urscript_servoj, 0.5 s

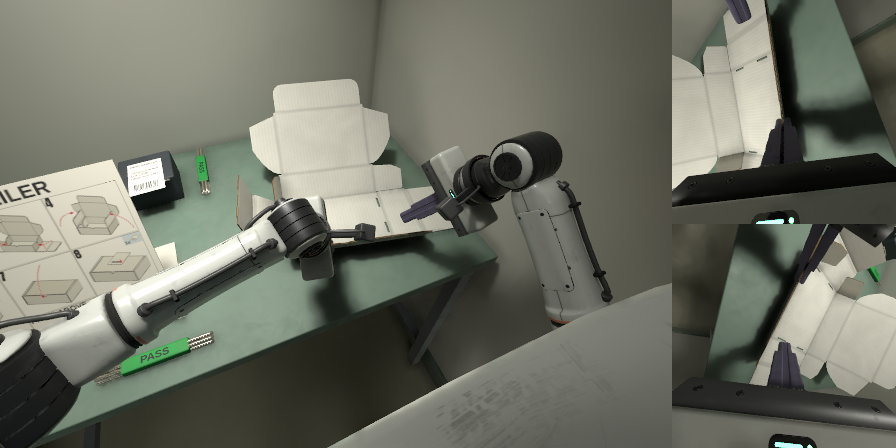R joints 3 23 14 122 35 -96 -95, 465 -333 109, 51 15 -85, 84 12 53, 0. L joints 59 -4 -84 75 36 -65 -25, 503 -174 47, 42 -32 -85, -84 21 -49, 3. Torso joints 396. Base. Head -24 50. Camera 140 -31 581, 59 -26 -77, -41 -91 0
servoj([0.0545, 0.4027, 0.2457, 2.1270, 0.6173, -1.6816, -1.6594]) # right
rq_move(255) # right
servoj([1.0233, -0.0769, -1.4665, 1.3006, 0.6242, -1.1420, -0.4293]) # left
rq_move(250) # left
set_torso([0.396])
set_base([0.000, 0.000, 0.0000])
set_head([-0.4206, 0.8715])

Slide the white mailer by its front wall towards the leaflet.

servoj([0.0545, 0.4028, 0.2456, 2.1278, 0.6168, -1.6822, -1.6588]) # right
servoj([0.9681, 0.0229, -1.5040, 1.5791, 0.4933, -1.3468, -0.1296]) # left
rq_move(254) # left
set_base([0.000, 0.000, 0.0003])
set_head([-0.4183, 0.8716])
